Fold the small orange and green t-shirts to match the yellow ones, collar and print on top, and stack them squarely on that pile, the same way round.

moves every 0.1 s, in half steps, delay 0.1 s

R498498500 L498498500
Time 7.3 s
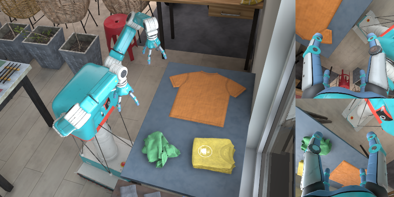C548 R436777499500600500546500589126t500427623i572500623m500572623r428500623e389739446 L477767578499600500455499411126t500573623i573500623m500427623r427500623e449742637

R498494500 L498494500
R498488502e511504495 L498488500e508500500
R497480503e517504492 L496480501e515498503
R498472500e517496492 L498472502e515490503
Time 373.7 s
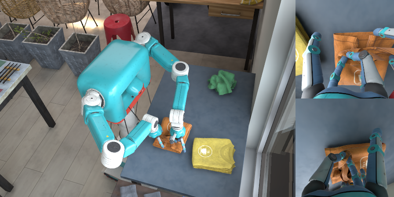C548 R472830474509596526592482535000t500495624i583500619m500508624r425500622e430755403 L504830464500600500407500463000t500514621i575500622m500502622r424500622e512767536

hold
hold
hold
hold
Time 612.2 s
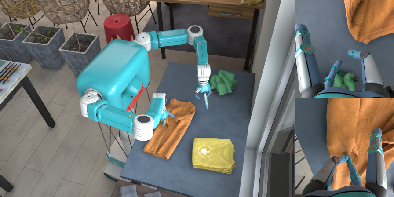C548 R481833498500600500544500410000t500503621i583500619m500508626r425500622e463753434 L545818531500600499401500485027t500520623i596500609m500480623r404500609e540757603

Ri501500500
Ri498500501
Ri499500501
Ri501500500
hold
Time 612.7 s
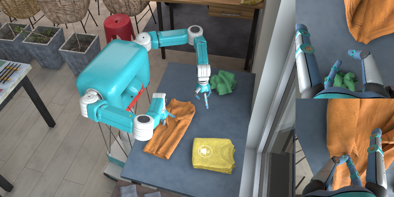C548 R481833498500600500544500410000t500503621i581500620m500508626r425500622e463753434 L545818531500600499401500485027t500520623i596500609m500480623r404500609e540757603

hold
Ri500500499
Ri498500501
Ri497500502
Ri495500503
Ri497500502
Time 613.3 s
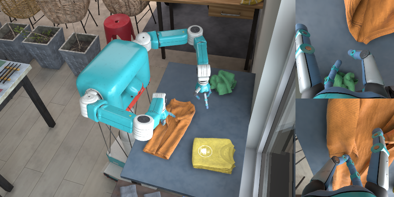C548 R481833498500600500544500410000t500503621i582500619m500508626r425500622e463753434 L545818531500600499401500485027t500520623i596500609m500480623r404500609e540757603

Ri499500500
hold
Ri499500500
Ri498500501
Ri497500501
Ri497500501
Ri497500501
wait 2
R498492501503500501500
R498488501505500502500t500521481i503500499m500460460r497500498
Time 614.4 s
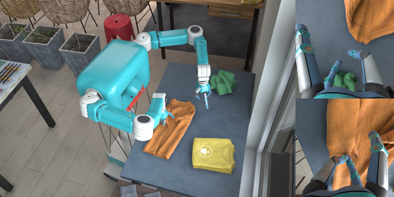C548 R481833498500600500544500410000t500503621i575500622m500508626r425500622e463753434 L545818531500600499401500485027t500520623i596500609m500480623r404500609e540757603

R498486501508500504500t500501494i512500494m500482483r488500494
R500486500508500504500t500477502i515500491m500511496r488500493
R500486500506500504500t500474503i517500488m500517498r486500491
R498488501505500502500t500479503i511500492r492500494
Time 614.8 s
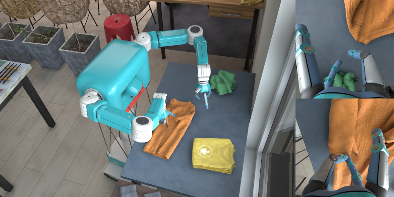C548 R481831498498600505544506410000t500498620i585500617m500507623r414500617e461753432 L545818531500600499401500485027t500520623i596500609m500480623r404500609e540757603

R498492501t500489501i507500494m500512501r493500494
Rr495500496
hold
R500498500503500501500r497500497
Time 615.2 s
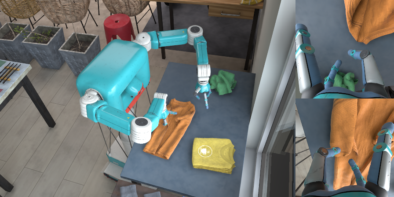C548 R481830498496600508544508411034t500476623i595500610m500524623r408500613e460752430 L545818531500600499401500485027t500520623i596500609m500480623r404500609e540757603

R500502500510500505500i502500498r497500497
R501508497518500509500i502500498r497500497
R499514498520500510500i502500498
R499516498520500508500i502500498r497500497
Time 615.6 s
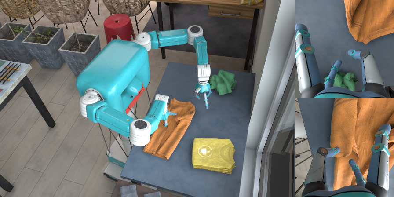C548 R481831498493599515543516411035t500476623i592500612m500524623r408500612e459755428 L545818531500600499401500485027t500520623i596500609m500480623r404500609e540757603

R498518501515500507500i502500498r497500497
R498516501510500505500i502500498
R499508503r494500495
hold
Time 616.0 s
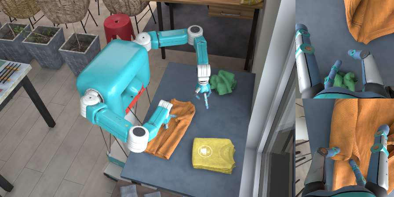C548 R481835498487596526542529414035t500476623i591500613m500524623r408500612e455762424 L545818531500600499401500485027t500520623i596500609m500480623r404500609e540757603

R498498501r497500497
Rr498500498
Rt500505500i506500495m500496500r499500499
Rt500506500m500495500
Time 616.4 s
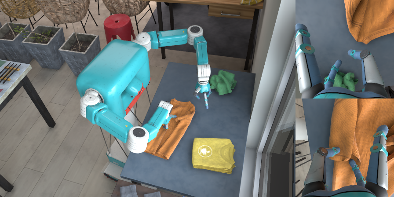C548 R481835499487596526542529414035t500476623i590500614m500524623r406500610e455762424 L545818531500600499401500485027t500520623i596500609m500480623r404500609e540757603

Rt500506500
Rt500506500m500495500
Rt500506500m500495500
Rt500506500i501500499m500495500
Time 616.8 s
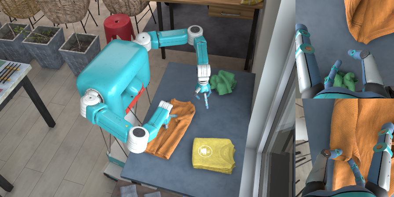C548 R481835498487596526542529414022t500483624i595500609m500519623r405500610e455762424 L545818531500600499401500485027t500520623i596500609m500480623r404500609e540757603

Rt500506500m500495500
Rt500506500m500495500
Rt500506500m500495500
Rt500506500m500495500
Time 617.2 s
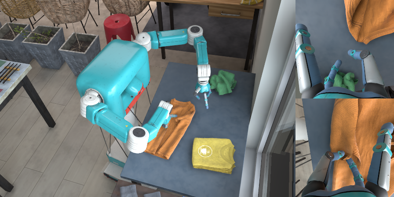C548 R481835498487596526542529414009t500491624i595500610m500513623r405500610e455762424 L545818531500600499401500485027t500520623i596500609m500480623r404500609e540757603

Rt500506500m500494500
Rt500506499m500494499
Rt500506499m500494499
Rm500492500
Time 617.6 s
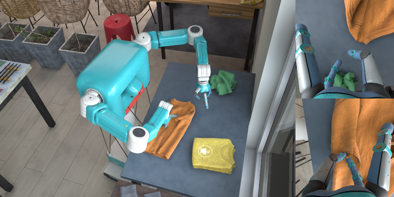C548 R481835498487596526542529414001t500496625i595500610m500510624r405500610e455762424 L545818531500600499401500485027t500520623i596500609m500480623r404500609e540757603

Rt500503498
Rt500517490i500500499m500478486r500500499
Rt500529479i498500502m500463467r502500502
Rt500537468i495500504m500456450r505500504
Ri495500504m500455451r505500504
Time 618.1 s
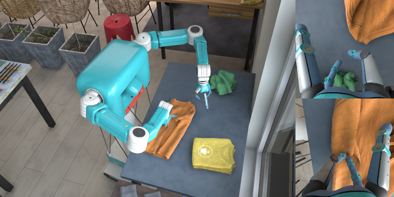C548 R481835499487596526542529414000t500497625i592500612m500510626r407500612e455762424 L545818531500600499401500485027t500520623i596500609m500480623r404500609e540757603

Ri495500504r506500504
Ri495500503r505500504
Rr505500503
Ri497500502r505500503
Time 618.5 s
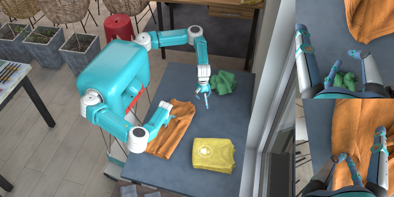C548 R481835499487596526542529414000t500497625i586500617m500510626r413500616e455762424 L545818531500600499401500485027t500520623i596500609m500480623r404500609e540757603

Ri495500503
Ri494500503r504500502
Ri496500502r504500502
Ri497500502r504500502
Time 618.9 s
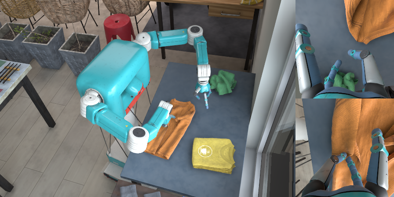C548 R481835499487596526542529414000t500497625i580500620m500510626r419500620e455762424 L545818531500600499401500485027t500520623i596500609m500480623r404500609e540757603

Ri496500502r504500502
Ri497500501
Ri499500500r503500501
Ri499500500
Ri498500501
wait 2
R499492503
R501484502497496499500
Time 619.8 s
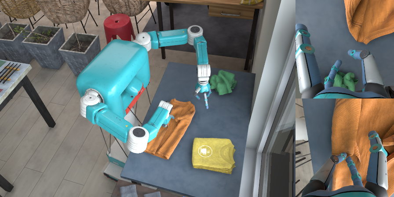C548 R481835499487596526542529414000t500497625i575500622m500510626r424500622e455762424 L545818531500600499401500485027t500520623i596500609m500480623r404500609e540757603

R503476503497494497500
R506472504496492495500
R508472506496488495500
R513474506496484495500
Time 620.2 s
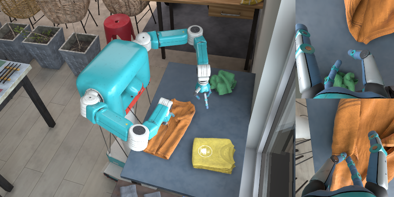C548 R482831499489597523547526416000t500497625i575500622m500510626r424500622e456759425 L545818531500600499401500485027t500520623i596500609m500480623r404500609e540757603

R520480508496480493500
R524484509496476493500
R529488509496474493500
R533490510496474493500
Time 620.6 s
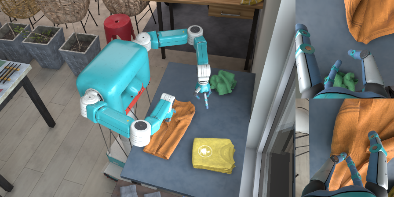C548 R487827500490598519561521424000t500497625i575500622m500510626r424500622e459756429 L545818531500600499401500485027t500520623i596500609m500480623r404500609e540757603

R534492512496474493500
R530496513496474495500
R528498514496474495500
R528498514499476496500
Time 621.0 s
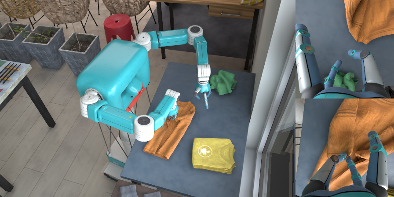C548 R494826503490599514576516436000t500497625i575500622m500510626r424500622e463755435 L545818531500600499401500485027t500520623i596500609m500480623r404500609e540757603

R526498514499478496500
R523500513499480496500t500534469
R518500511499484498500
R511500507499490498500
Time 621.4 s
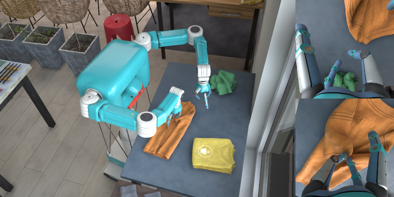C548 R500827505491599511585514449000t500497625i575500622m500510626r424500622e466756440 L545818531500600499401500485027t500520623i596500609m500480623r404500609e540757603

R505498502
hold
hold
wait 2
R501496504500496500500e505492509 L500496500
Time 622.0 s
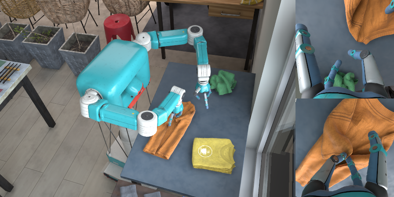C548 R501827506491599511587513452000t500497625i575500622m500510626r424500622e467757442 L545818531500600499401500485027t500520623i596500609m500480623r404500609e540757603

R506496506497492499500e507494514 L503496501500498500500
R514498510497490499500e506500517 L508496504500496500500
R518496511499488496500 L510496503500496500500
R521498512499486496500 L510498503502496499500
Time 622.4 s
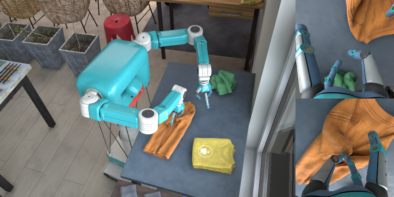C548 R503827507491599509589512457000t500497625i575500622m500510626r424500622e468756445 L547818531500600499401500483027t500520623i596500609m500480623r404500609e540757603

R521498512499486496500 L510496505
R521496512499486496500 L512494504500496500500
R520498510499488496500 L512494504
R520498510498488494500 L512494504500496500500
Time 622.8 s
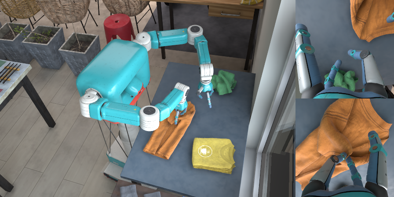C548 R508827509493599507594509466000t500497625i575500622m500510626r424500622e470756449 L549817532500600500402500480027t500520623i596500609m500480623r404500609e540756603

R520500510496488495500 L515494506500496500500
R516500509497490497500 L512494504499496498500
R511500507499494498500 L508496504
R505498502499496498500 L503496501
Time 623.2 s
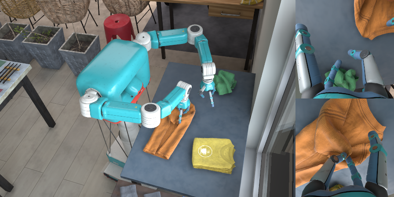C548 R512827511495600505596506473000t500497625i575500622m500510626r424500622e471757454 L552817533500600500403500478027t500520623i596500609m500480623r404500609e540756603

hold
hold
hold
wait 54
R504496501499498498500
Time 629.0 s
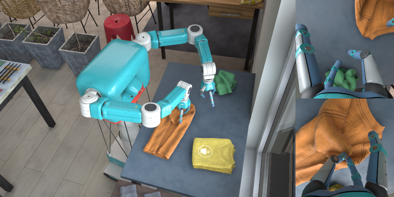C548 R513827511495600505596506474000t500497625i575500622m500510626r424500622e471757454 L552817533500600500403500478027t500520623i596500609m500480623r404500609e540756604

R510498499497498497500
R516498499494496496500
R516500497494496494500
R514502497495498491500
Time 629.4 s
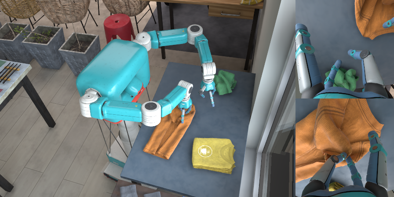C548 R516827511498600502597503476000t500498625i575500622m500510626r424500622e471757456 L552817533500600500403500478027t500520623i596500609m500480623r404500609e540756604

R513506495495498491500
R509508497495498491500
R506510500497500492500
hold
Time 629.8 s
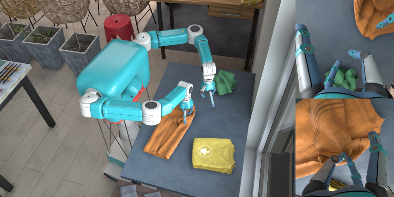C548 R518829510504600498597496478000t500498624i575500622m500510626r424500622e472757457 L552817533500600500403500478027t500520623i596500609m500480623r404500609e540756604

R500500500
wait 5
Rt500529475i503500499m500459459r498500499
Rt500511489i511500494m500477481r490500495
Rt500490498i514500492m500501495r484500491
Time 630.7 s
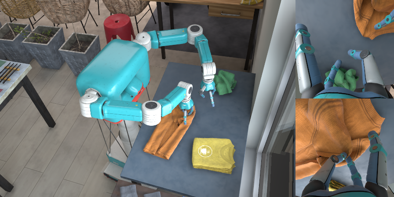C548 R519830510505600499597495477000t500498624i576500622m500510626r424500622e472757457 L552817533500600500403500478027t500520623i596500609m500480623r404500609e540756604

R498498501t500482500i517500489m500510498r485500491
Rt500482500i511500492m500512499r489500492
Ri508500493
Rt500497500m500505501r496500496
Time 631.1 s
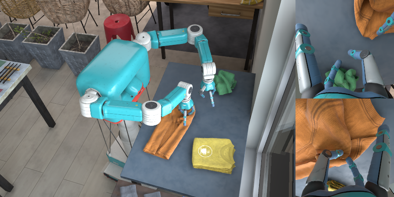C548 R519830510505600499597495477019t500483623i592500612m500515622r408500612e472757457 L552817533500600500403500478027t500520623i596500609m500480623r404500609e540756604

Rm500501501
Rr498500498
Rt500501500r497500497
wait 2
R498490501
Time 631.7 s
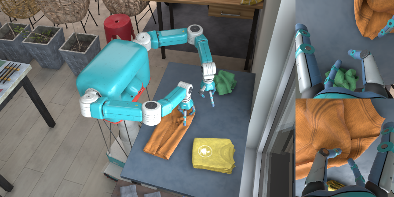C548 R519830510505600499597495477027t500480623i596500608m500520623r407500611e472757457 L552817533500600500403500478027t500520623i596500609m500480623r404500609e540756604

R497480499501500502500
R497468499501500504500
R496460501502500506500
R492460507502496506500
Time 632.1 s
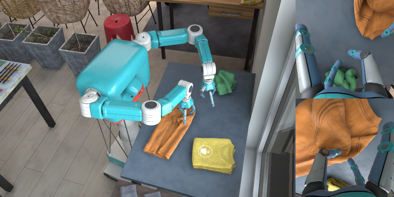C548 R518826509503600499597497477026t500480623i596500608m500520623r407500611e472756457 L552817533500600500403500478027t500520623i596500609m500480623r404500609e540756604

R486468513503488503500e499482496
R475476525504482501500e499482498
R467482539504482499500
R460486550504480499500
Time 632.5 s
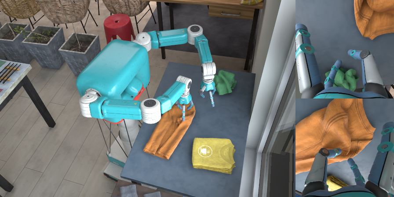C548 R515820513501600502599499486026t500480623i596500608m500520623r407500611e472752456 L552817533500600500403500478027t500520623i596500609m500480623r404500609e540756604

R459490552506480498500
R460494550505480496500
R463498546505480496500
R467502545507480496500
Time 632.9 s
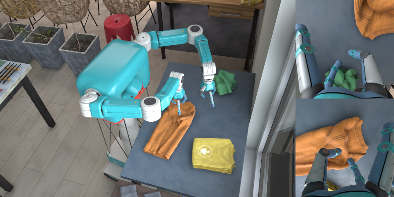C548 R507819524502600506600497501026t500480623i596500608m500520623r407500611e472751459 L552817533501600500403500478027t500520623i596500609m500480623r404500609e540756604

R467504545507480496500
R470506542505480496500
R471508539505482496500e502502518
R477508533506486498500
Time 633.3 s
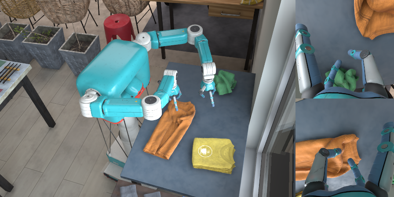C548 R500820534504599510599494516026t500480623i596500608m500520623r407500611e473752462 L552817533500600500403500478027t500520623i596500609m500480623r404500609e540756604

R483508525504490499500
R490506514502494499500
R496500506
hold
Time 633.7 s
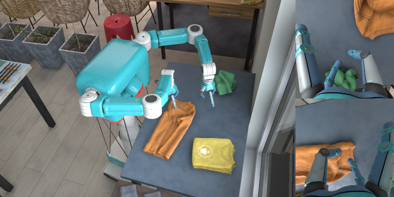C548 R497822538504599513597493522026t500480623i596500608m500520623r407500611e473753464 L552817533500600500403500478027t500520623i596500609m500480623r404500609e540756603

hold
Rm500501500
R498498501500502500500t500498500m500502500 L492498496500502500500t500502500m500498500
R498498501500504500500 L482498491500504500500
R498500501500506500500 L471502484500508500500m500499500
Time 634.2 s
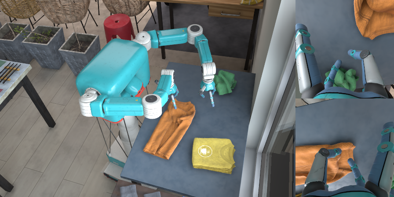C548 R497822538504599513597493522027t500480623i596500608m500520623r407500611e473753465 L552817533500600500402500478027t500520623i596500609m500480623r404500609e540756603

R498502501500506500500 L464504483501510502500
R498504501500508500500 L460508482501512502500
R498504501501508502500 L461510484500512500500
R498504501501510502500 L463512485500510500500
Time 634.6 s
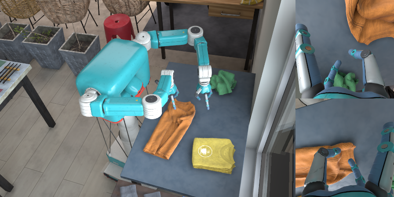C548 R497823538505599513598493517030t500478623i596500608m500522623r407500611e473754465 L545818529500600500401500485030t500522623i596500609m500478623r404500609e540757600

R500504500498510501500 L462514488500510500500
R500504500498510501500 L462516488498512501500
R501504502499510503500 L463518490498512501500
R498502501499508503500 L470516493500508500500
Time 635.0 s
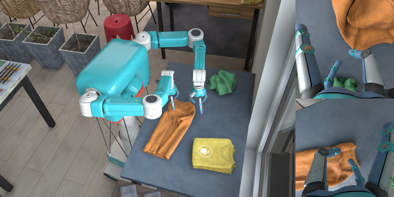C548 R497824538505599512599494510030t500478623i596500608m500522623r407500611e473754465 L537822526500600500400500493030t500522623i596500609m500478623r404500609e540759597

R500502500500506500500 L480512496500504500500
R500500500500504500500 L489506499500502500500
L494500500500502500500
L498496501
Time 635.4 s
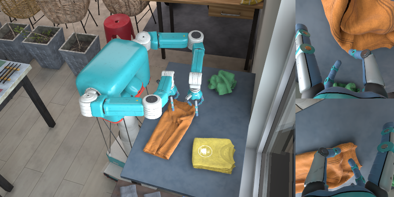C548 R498825538504599512600495505030t500478623i596500608m500522623r407500611e473755466 L533825525500600500400500498030t500522623i596500609m500478623r404500609e540761595

hold
hold
hold
L500498500
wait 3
R496506501t500502499i500500501m500496498r497500497 L498506501t500497499m500504499
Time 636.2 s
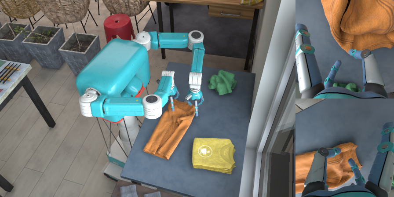C548 R497825538504599512600496505030t500478623i596500608m500522623r407500611e473755466 L533825524500600500400500498030t500522623i596500609m500478623r404500609e540761595

R492516503498502501500t500506498i499500501m500491496r499500499 L500516500t500493497i498500502m500509496r503500503
R491524503t500502500i500500501m500497499r497500497 L499524498t500497499i500500499m500503499r499500500
R490528501498502501500t500505498i497500503m500493497r498500498 L499528498t500501501m500498501
R488532502496502501500t500498501i501500500m500504502r498500498 L499530498
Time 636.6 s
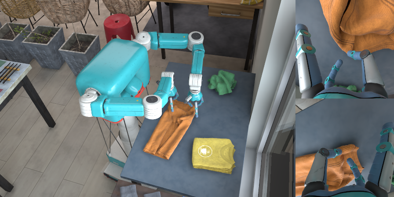C548 R497829538504599511600496504021t500482622i596500609m500516621r407500612e473757466 L533829524499600500400499498020t500517622i596500609m500484621r405500609e540763595

R489530504 L497530499i503500497
R491526503498502501500r498500498 L498526501499500498500i503500497
R492520501498502501500r498500498 L500520500
L500510500
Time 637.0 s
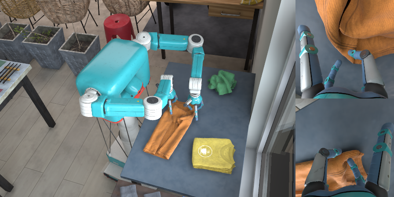C548 R494835539503600509600497502025t500480623i595500610m500519623r409500613e473761468 L533835524500600500400500498026t500520623i593500611m500480623r405500610e539767594

R498500501
hold
Rr496500497
hold
R498500501 L498500501
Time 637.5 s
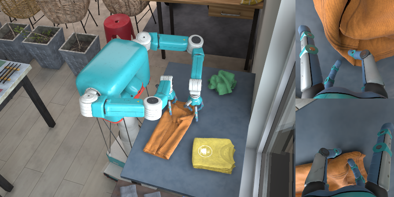C548 R494837539503600508600497502026t500480623i595500610m500520623r410500614e473762469 L533837524500600500400500498026t500520623i593500612m500480623r405500610e539768594

R498502501r497500497 L498502501
R500504500r497500497 L498504501
R500504500r497500497 L498504501
R498504501 L498506501
